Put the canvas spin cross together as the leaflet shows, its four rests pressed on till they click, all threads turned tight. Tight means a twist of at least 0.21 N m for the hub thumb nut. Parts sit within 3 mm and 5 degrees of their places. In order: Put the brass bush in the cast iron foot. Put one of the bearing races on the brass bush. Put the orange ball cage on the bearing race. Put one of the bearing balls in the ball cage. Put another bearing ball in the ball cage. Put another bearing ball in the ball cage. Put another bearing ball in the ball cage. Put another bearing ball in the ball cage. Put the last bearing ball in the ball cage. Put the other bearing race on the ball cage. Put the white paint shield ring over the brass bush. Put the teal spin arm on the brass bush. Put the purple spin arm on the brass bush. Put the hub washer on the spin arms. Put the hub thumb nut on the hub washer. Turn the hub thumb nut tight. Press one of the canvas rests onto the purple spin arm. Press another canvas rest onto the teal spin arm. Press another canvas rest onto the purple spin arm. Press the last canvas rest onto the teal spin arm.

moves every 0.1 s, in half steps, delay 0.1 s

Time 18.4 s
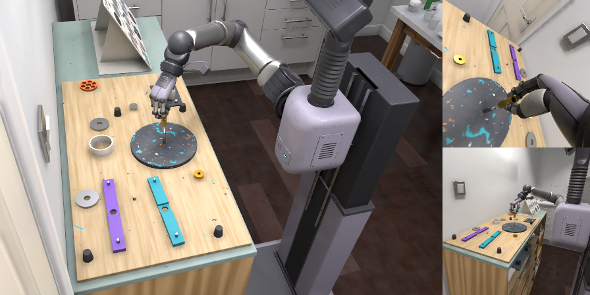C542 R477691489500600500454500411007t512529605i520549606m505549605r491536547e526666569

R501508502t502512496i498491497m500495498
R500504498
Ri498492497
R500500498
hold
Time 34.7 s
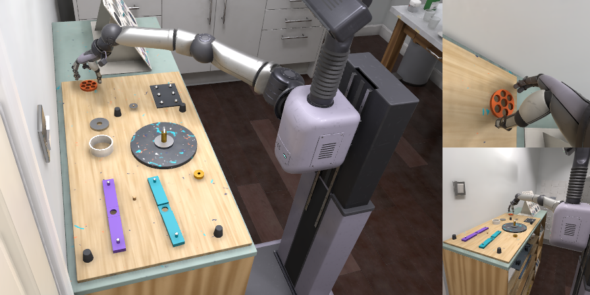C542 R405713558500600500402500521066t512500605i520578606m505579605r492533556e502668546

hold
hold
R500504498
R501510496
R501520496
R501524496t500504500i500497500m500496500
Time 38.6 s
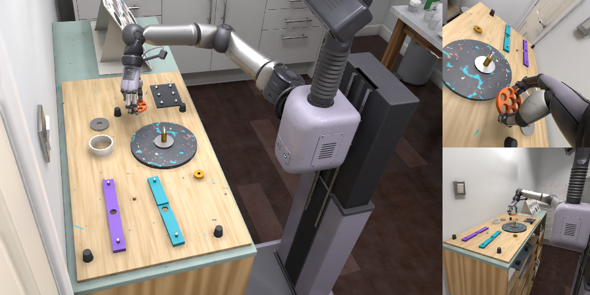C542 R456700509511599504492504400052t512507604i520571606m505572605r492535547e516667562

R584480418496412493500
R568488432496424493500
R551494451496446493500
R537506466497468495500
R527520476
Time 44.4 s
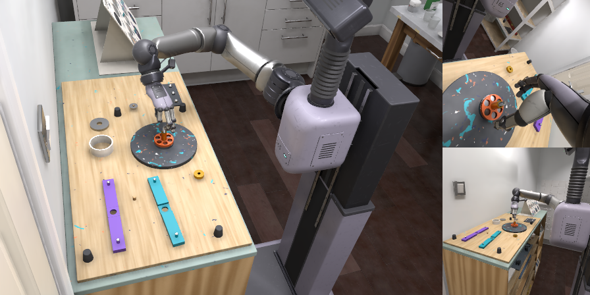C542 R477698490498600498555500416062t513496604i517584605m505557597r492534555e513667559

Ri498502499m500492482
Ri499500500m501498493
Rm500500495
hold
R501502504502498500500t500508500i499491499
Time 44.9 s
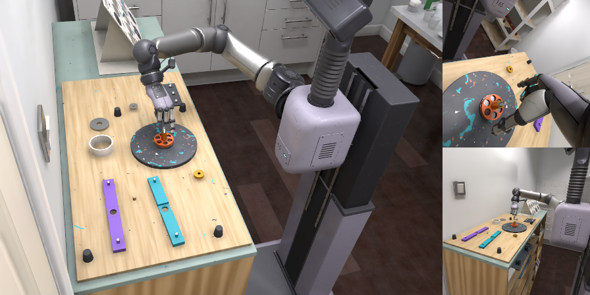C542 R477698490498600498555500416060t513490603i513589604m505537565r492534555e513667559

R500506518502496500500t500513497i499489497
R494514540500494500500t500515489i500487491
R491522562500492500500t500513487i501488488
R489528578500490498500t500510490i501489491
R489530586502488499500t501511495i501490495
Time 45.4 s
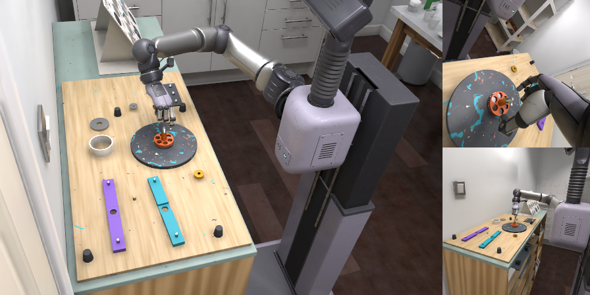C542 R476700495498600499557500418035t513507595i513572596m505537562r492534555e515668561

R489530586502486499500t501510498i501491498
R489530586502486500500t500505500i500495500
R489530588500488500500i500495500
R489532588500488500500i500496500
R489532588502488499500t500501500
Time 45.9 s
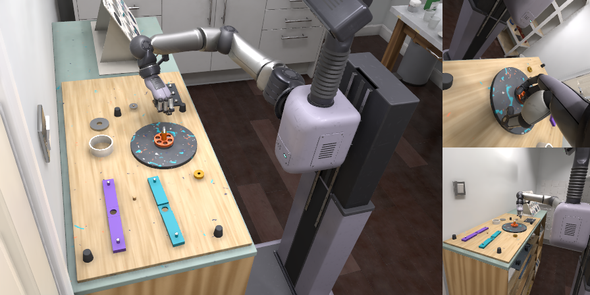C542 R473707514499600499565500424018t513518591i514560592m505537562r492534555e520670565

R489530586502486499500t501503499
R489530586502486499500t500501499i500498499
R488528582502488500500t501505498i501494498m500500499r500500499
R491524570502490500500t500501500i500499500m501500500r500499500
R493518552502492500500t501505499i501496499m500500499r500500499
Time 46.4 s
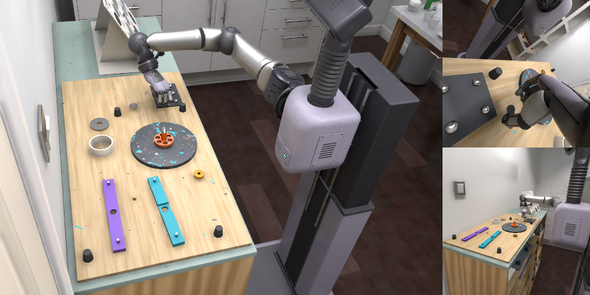C542 R470714533500600499571499430013t514520590i515555591m505537562r492534555e522672567

R496510532t500500501i499503501m500500501r500500501
R498506518
Ri499503501
hold
hold
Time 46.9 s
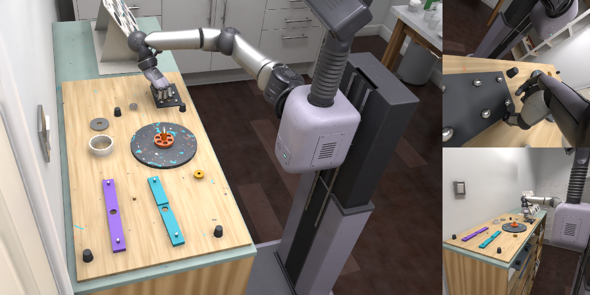C542 R469717541500600500574500433011t514522590i514556591m505537562r492534556e522672567

hold
R500508498
R500518498
R500526498
R499526498t500504500i500496500
R499518498t501505500i501495500e496510499
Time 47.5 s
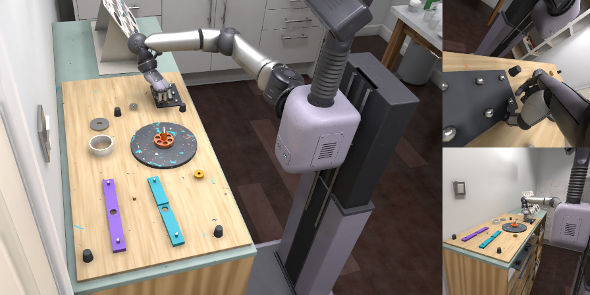C542 R469719541500600500574500433012t514522590i514557592m505537562r492534556e522672567

Ri501495500
Ri500495500
Ri500495500
Ri500499500
Rt500499499i501498499m500500499r500500499
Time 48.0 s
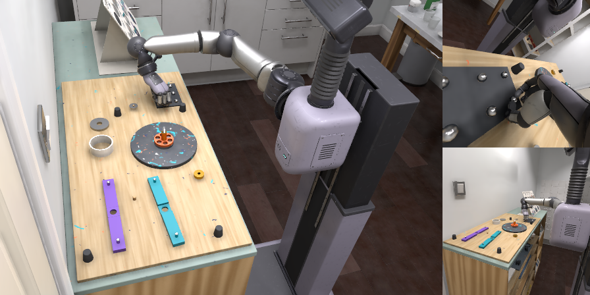C542 R469722540500600500574500433004t515527591i515551592m505537562r492534556e521674567

Rt500501498i501497498m500500497r500500497
hold
Rt500502499i500496499m500500497
Rt500501500i500498500m500500497r500500498
R502494499r500500498
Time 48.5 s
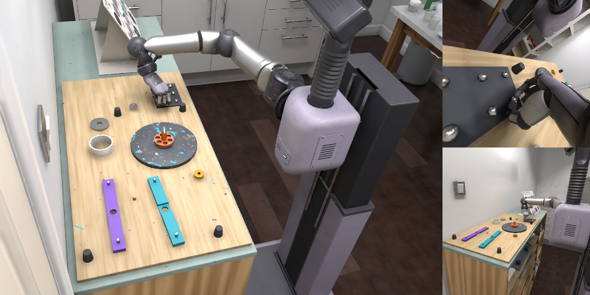C542 R469722540500600500574500433004t515527589i516549591m505537559r492534553e521674567

R500488498r500501498
R500480498t500502500i500497499
R500474498
R501470496
R504470493
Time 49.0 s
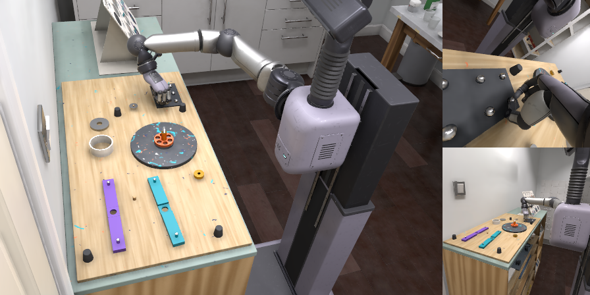C542 R469719541500600500574500433003t515527590i515548591m505537557r492535551e522673567

R503472488t500503499
R504474484
R505476481
R505480479
R506480475500496500500
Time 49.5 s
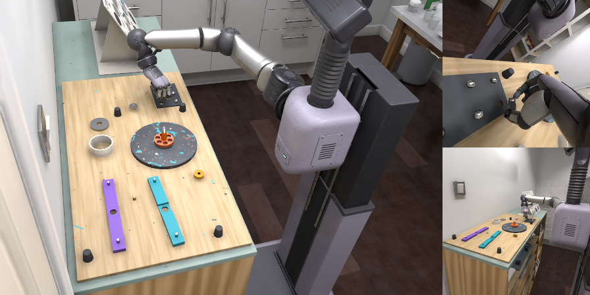C542 R469714538500600500574500433003t515527590i515549591m505537557r492535551e522672567

R505480470500492500500
R508474452500480500500
R512466427500466500500
R517460399500454500500
R522456378500448500500e448486454
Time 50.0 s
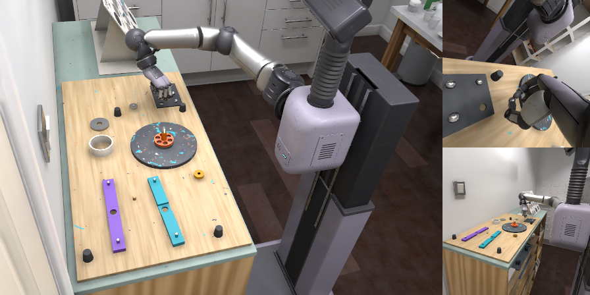C542 R471709530500600500580500440003t515527590i515549591m505537557r492535551e519670565

R525458366500444500500i500497499e442476442
R527462358500442500500e439460429
R525474364500442500500t500504499m500500499e442446420
R523486376500442500500t500504498i501496498r500500499e449442415
R520506396500452500500t500505498i501495498m500500498r500500498e460446420
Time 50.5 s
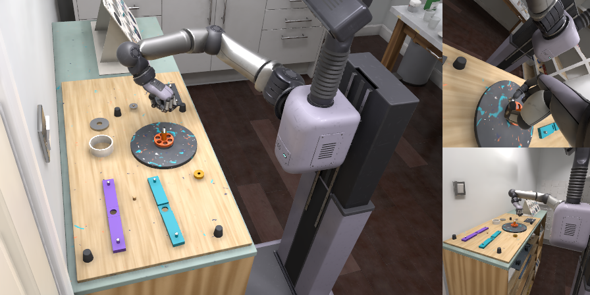C542 R475701503499600500597501477003t514527590i515548592m505537557r492535551e507664552

R516526418500470500500e471462435
R513546439500486500500m500501499r500501499e480484456
R508564461
R506568477
R503554488i500498500m500500499
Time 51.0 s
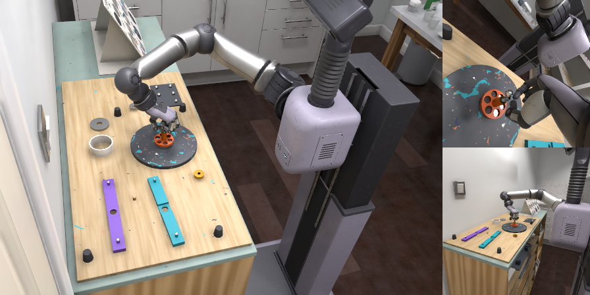C542 R478707486500600500600500499000t514530589i516545590m505537555r492536549e501657539

R503536495t500500502i500499502m500499508r500498507
R503520497t500502502i500498501
Rt500492502i499511501
Rt500492500m500500502
R502500500500502500500i499510500
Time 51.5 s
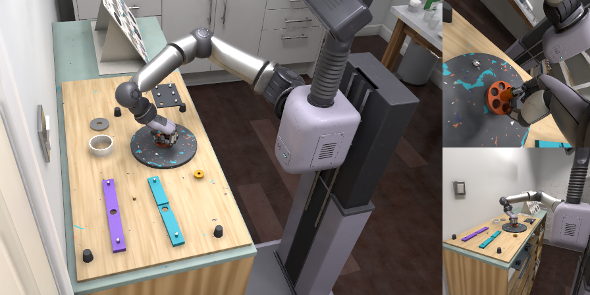C542 R478715485500600500600500499000t514531591i516545592m505536562r492534555e499660538

Ri499504500
hold
R500498498
hold
hold
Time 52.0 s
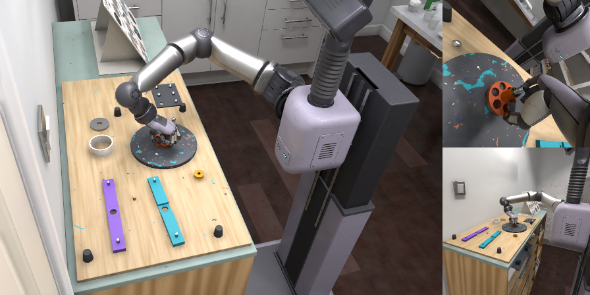C542 R478715485500600500600500498009t514524590i514555592m505536562r492534556e500660538

R502498499
hold
hold
hold
hold
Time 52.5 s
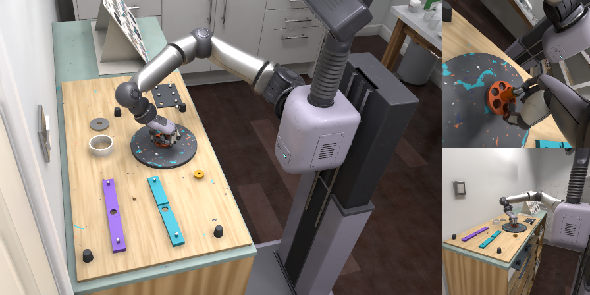C542 R478715485500600500600500498009t514524590i514555592m505536562r492534556e500660538

hold
hold
R502484499t500498500i500502500
R502466500
R504442509
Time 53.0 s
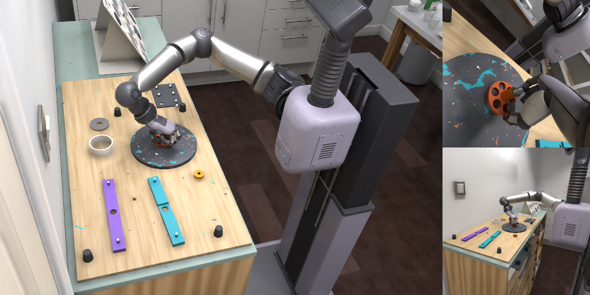C542 R478715485500600500600500498009t514524590i514555592m505536562r492534556e500659538

R503430521
R505436530500502500500
R504454534500506500500
R504472532500524500500
R505484530500544500500
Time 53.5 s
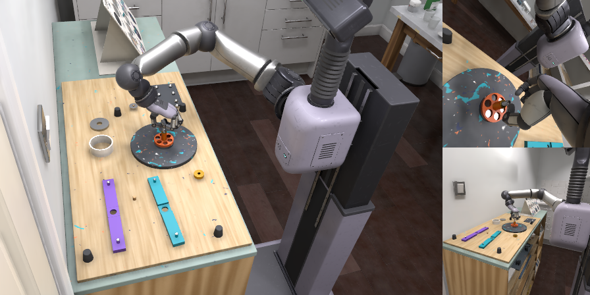C542 R479703489500600500600500497012t514522590i514557592m505536562r492534556e503655542

R504490534500564500500
R506496541500578500500e546524571
R506500549500586500500e558532580
R505504553500588500500e568540583
R506508559500590500500
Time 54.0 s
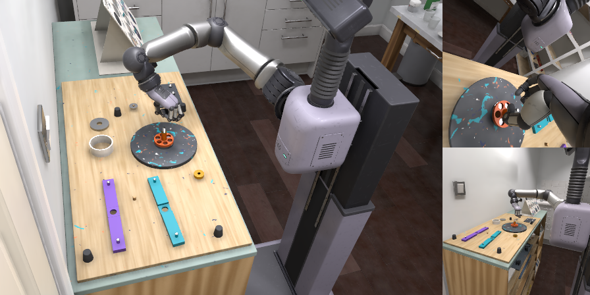C542 R479701497499600500589501454012t514522590i514557592m505536562r492534556e511658555

R507512562500590498500
R506516565498590500500
R507520570498588500500
R507522570500588500500
R507522570500588500500
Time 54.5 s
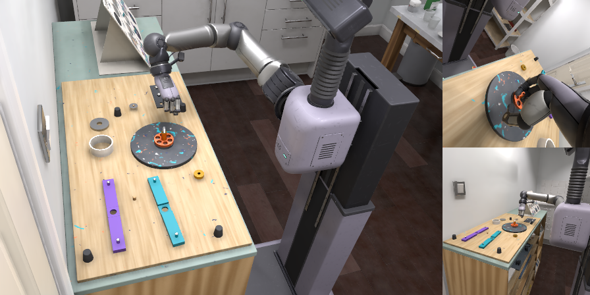C542 R480704511500600500542500409012t514522590i514557592m505536562r492534556e529670571

R505520569500590500500
R505520569500590500500
R506520565500590500500
R505520561500588498500
R504520550500582500500
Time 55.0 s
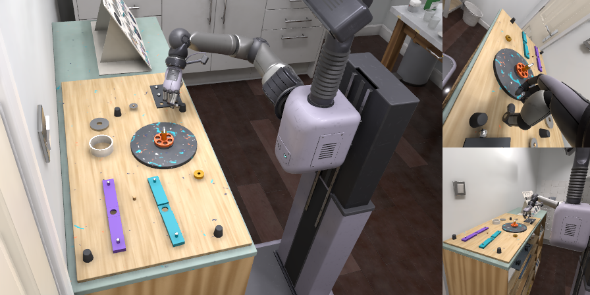C542 R481709526500600500477500403012t514522590i514557592m505536562r492534556e549686577

R504518540500572500500
R504516532500552500500
R503516528500532500500
R501520523500516500500
R500522518
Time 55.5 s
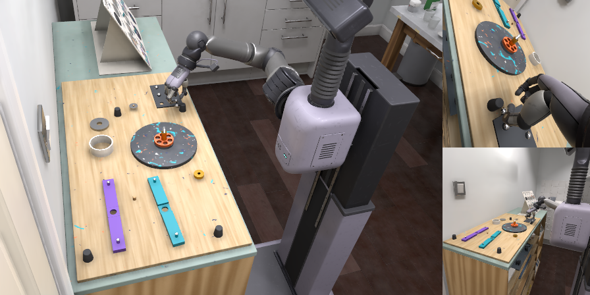C542 R482713536500600500435499424012t514522590i514557592m505536562r492534556e562693577

R501518513
R500512506
R500506500
hold
hold
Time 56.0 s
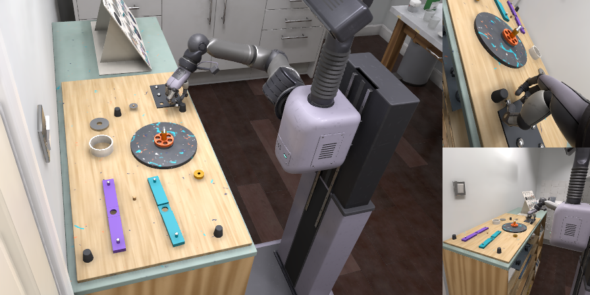C542 R482717539500600499433499426012t514522590i514557592m505536562r492534556e564694577

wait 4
R499500498
hold
hold
hold
R496508499
R496518499
R496526499
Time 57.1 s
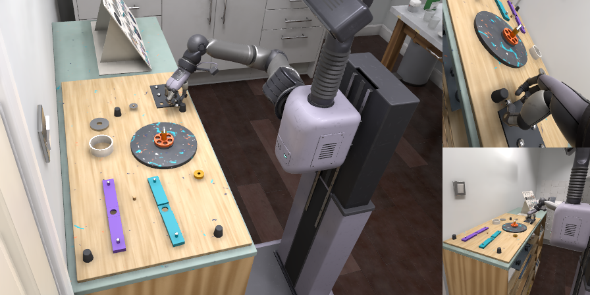C542 R482718538500600499433499426012t514522590i514557592m505536562r492534556e564694577

R498526500t500504500i500496500
R498518500t500505500i500495500
Ri500495500
Ri501495500
Ri501495500
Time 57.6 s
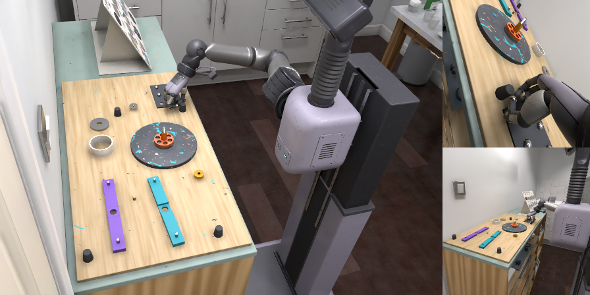C542 R481722539500600499433499426005t515526590i515552592m505536562r492534556e565694577

Rt500501500i501495500
Rt500499500i500499499
R500500498t500502498i500497497m500500498r500500498
Rm500500497
Rt501505498i501496499r500500497
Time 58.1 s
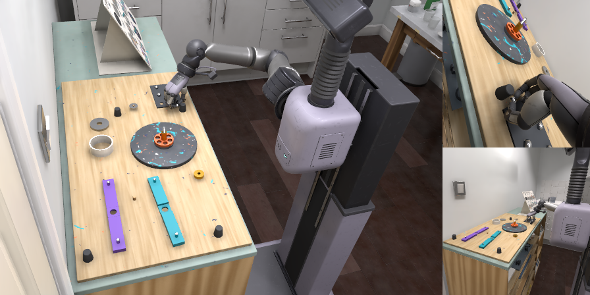C542 R481722539500600499433499426003t514526590i515549591m505536561r492534555e565694577

Rt501504499m500500497
R500496498m500500497r500500498
R500488498r500500498
R500482498m500500497r500500498
R499478498t500505498i500496498r500500498
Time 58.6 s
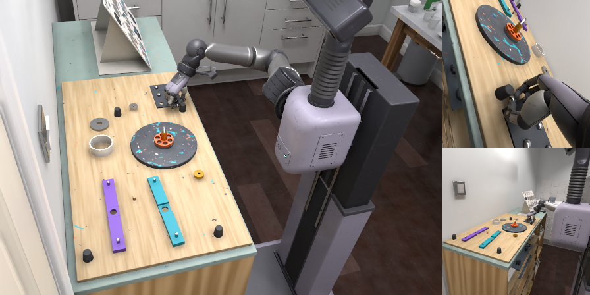C542 R482721539500600499433499426003t515527590i516548592m505536557r492534551e565694577

R499482498
R499486498
Rm500501499r500501499
hold
hold
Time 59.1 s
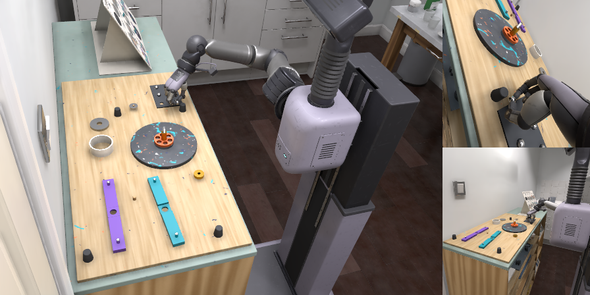C542 R481718539500600499433499426003t514527590i515548592m505537554r492534549e564693577

hold
R501492494
R500484490
R498480485
R495482478
R493484469500498500500
R490484456500494500500
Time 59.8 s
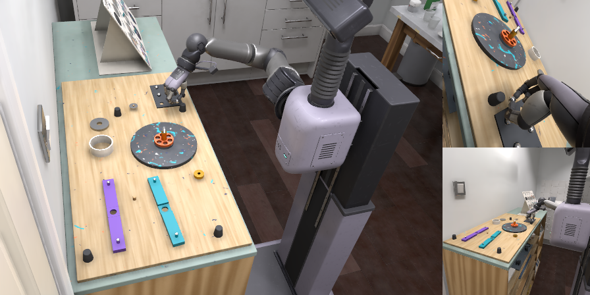C542 R481715537500600499433499426003t514527590i515548592m505537554r492535549e563692577

R485482426500490500500
R478482398500486500500
R472482372500484500500
R469482360500482500500
R470484355500480500500
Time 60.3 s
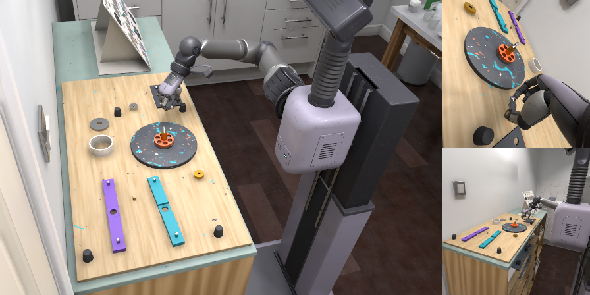C542 R477712521500600500438500421003t514527590i515548592m505537554r492535549e551686578

R471488359500480500500
R476502381500484500500
R481514409
R489524446
R494526474498498501500t502505498r500501499
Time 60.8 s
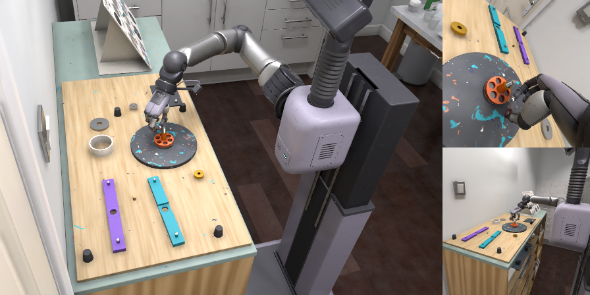C542 R472711494501600501449501414003t514527590i515548592m505537554r492535549e529671571

R500522492
R501516496t501503499i501497499
Rt499501500i500499500r500499500
Rt499499500i500501500r500499501
R500500498502502500500t499497500i499502500
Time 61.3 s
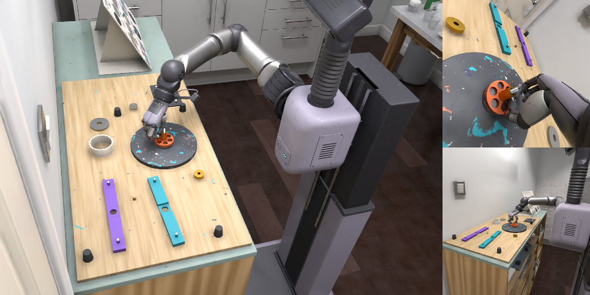C542 R471715491500600499449500414003t515527590i516548592m505537554r492536548e527670570

Rt499495500i499507500m500500502r500499502
Rt500498500m500500505r500499504
Rm500500505r500499505
Rm500500505r500500504
Rm500500504r500500503
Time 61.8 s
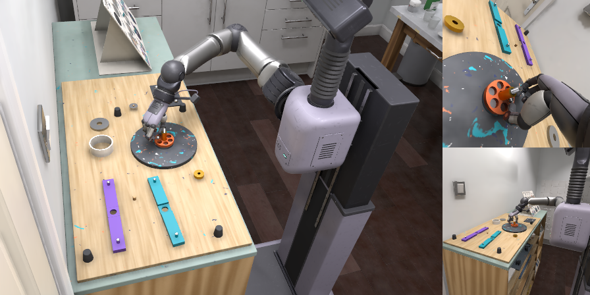C542 R471715491500600500449500414009t514524590i514554592m505537558r492534552e527670570

R502492500t500498500i500502499
R502482500
R505474514500498500500
R508472535500494500500i500501500
R512482569500488500500
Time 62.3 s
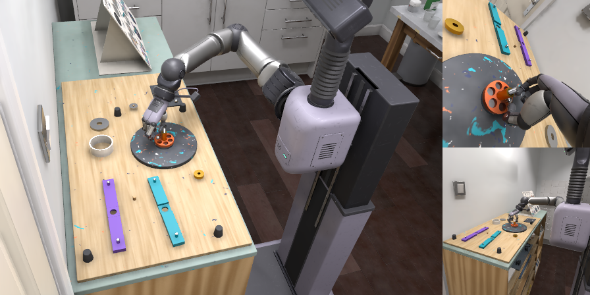C542 R471713491500600500449500414011t514523590i514557591m505537562r492534555e527670570

R518496601500482500500
R523508623500478500500
R526514636500476500500
R527516641500474500500
R527518643500474500500
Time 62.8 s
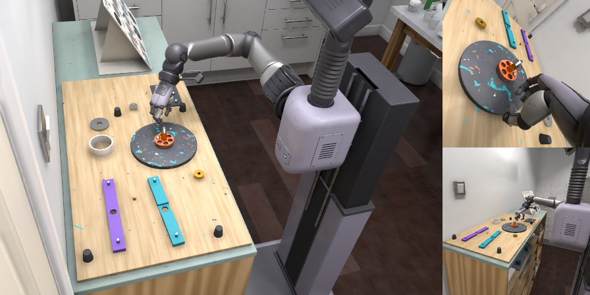C542 R474712512500600500460500408012t514522590i514557591m505537562r492534555e542680576

R525520634500476498500
R522518619502478499500
R518514595502482499500
R513508565502488499500
R507504539
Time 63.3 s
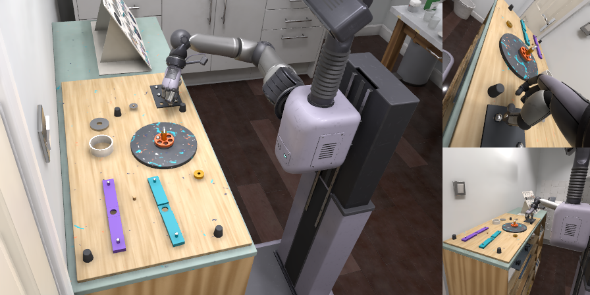C542 R479716539500600499476499403012t514522590i514557591m505537562r492534555e553688578

R503502519502496500500
hold
R501500502
hold
hold
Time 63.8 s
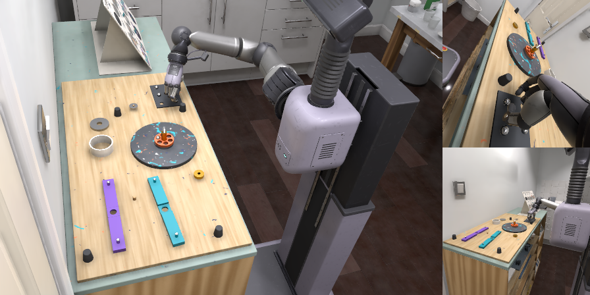C542 R480717545499600500479500402012t514522590i514557591m505537562r492534555e554688578

hold
R500508498
R500518498
R500526498
R500526498t500504500i500496500
R499518498
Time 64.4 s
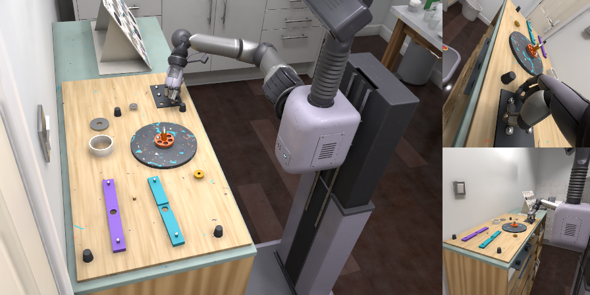C542 R480720545499600500479500402012t514523590i514557591m505537562r492534555e554688578

Rt500504500i500496500
Ri500496500
R500500498i500496500
Rt500498500i500496500
Rt500497500i500496500
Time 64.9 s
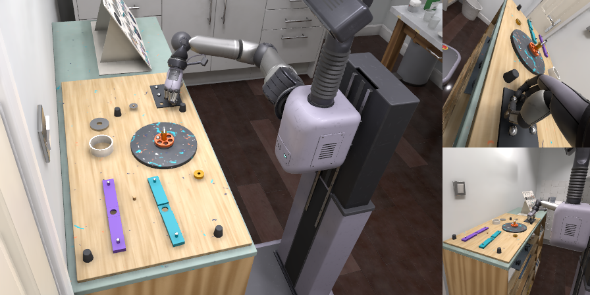C542 R480722545499600500479500402005t514527590i515551591m505537562r492534555e555689578

Rt500500499i500499500
Rt500503499i500498499m500500498r500500498
Rt500504499m500500497
Rt501504499i501497499r500500497
R500496498m500500497
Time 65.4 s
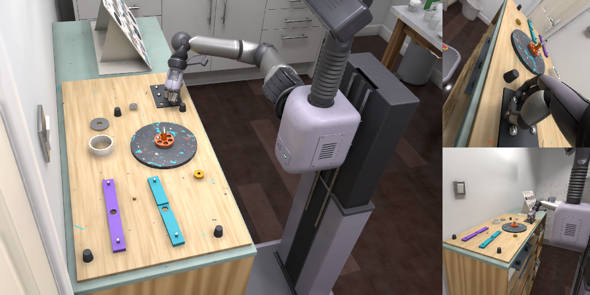C542 R480722545499600500479500402004t514527590i515549591m505537560r492534554e555689578

R500488498r500500498
R500480498t500503499i500496498m500500497r500500498
R501472496r500500498
R500472492t500504499i500496499m500500497r500500498
R499472487r500501498
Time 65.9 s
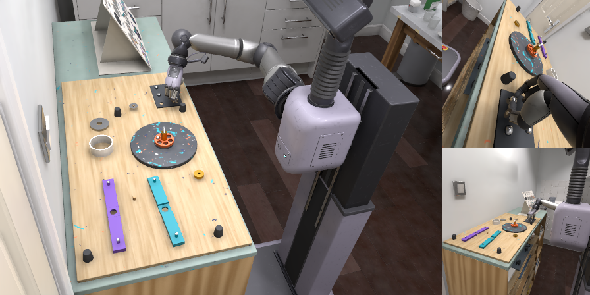C542 R480719545499600500479500402003t515527590i515549591m506537556r492534550e554688578

R498476483
R499480479
R497480472500490498500
R497478464500474500500
R494474441500454500500
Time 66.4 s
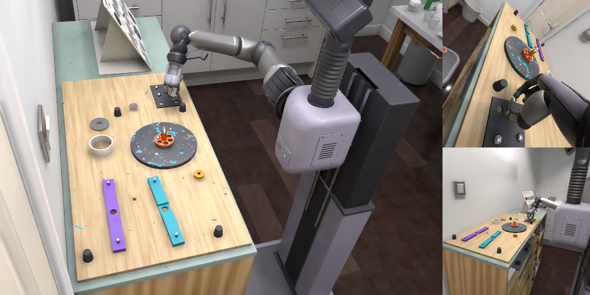C542 R480714541500600500482500402003t515527590i515549592m506537554r492535549e552687578

R491466413500434500500
R487458386500418500500
R485454369500410500500
R485454362500410500500
R487458363500410500500
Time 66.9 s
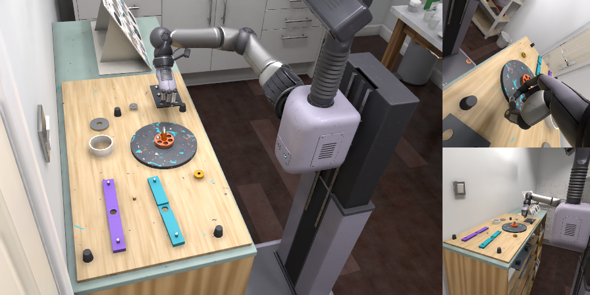C542 R477706521499600500534500406003t515527590i515549592m506537554r492535549e535675574

R489466371500410500500
R490478382500410500500
R492490401498418500500
R494498426498434500500e434478418
R496510443500454500500
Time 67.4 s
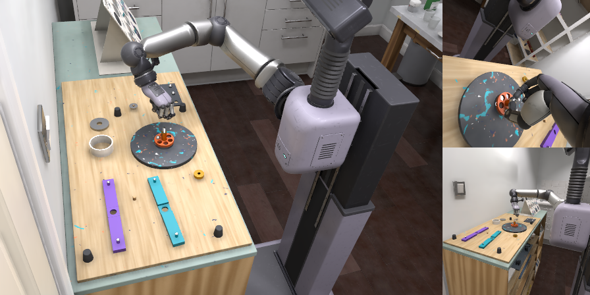C542 R475701496500600500584500445003t515527590i515549592m506537554r492535549e511658555

R498524450
R497542454
R499560463
R499564477
R501554488
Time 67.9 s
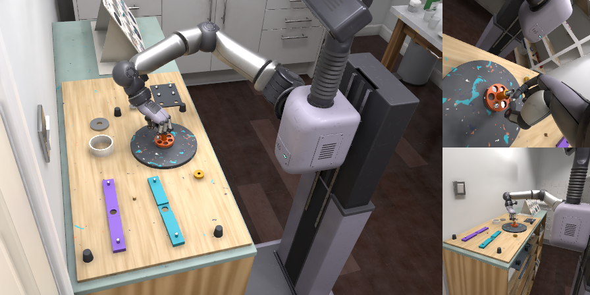C542 R474709486500600500591500458003t514527590i515549592m506537554r492535549e503657544

R501536494
R500520498
Rt500502499i500498499
Rt500501500i500499500
Rt500498500i500502500
